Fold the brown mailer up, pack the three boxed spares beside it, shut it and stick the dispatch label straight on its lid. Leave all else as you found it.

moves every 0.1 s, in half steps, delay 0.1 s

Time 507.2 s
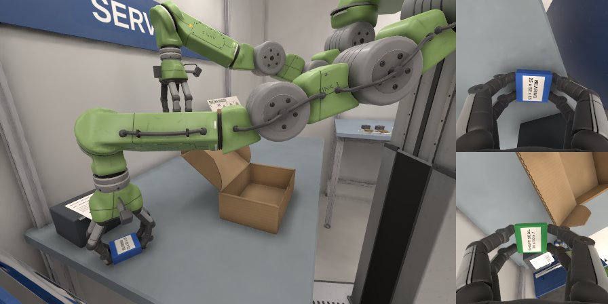C518 R464519408503600493550493413048t519467646i518531646m482531646r482468646e533482430 L443583345497600504419500441051t519536646i518469646m482468646r482534646e522511345

R585494439508568498500e559516467
R595522456507566500500e573534482
R597546474506558499500e580546496
R593562491504548501500e576558506 Le497496501
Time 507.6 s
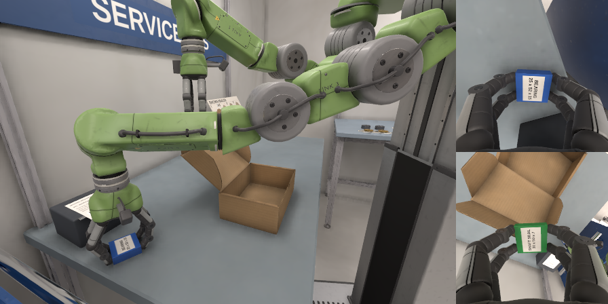C518 R482519396499600498502498400048t519467646i518531646m482531646r482468646e547484423 L443583345497600504419500441051t519536646i518469646m482468646r482534646e522511345

R587574501503538499500
R582580508502532497500
R579586512502528497500
R574590516501524498500
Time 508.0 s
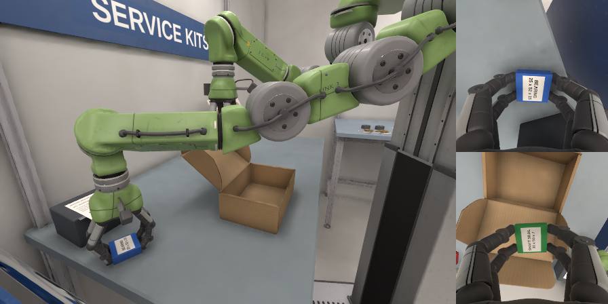C518 R499535396498600500473499404048t519467646i518531646m482531646r482468646e564499426 L443583345497600504419500441051t519536646i518469646m482468646r482534646e522511344

R570590518501518498500
R567594519501516496500e561568527
R561596520499514497500e560556529 Le497498501
R554598520499512497500e559552528 Le497494501
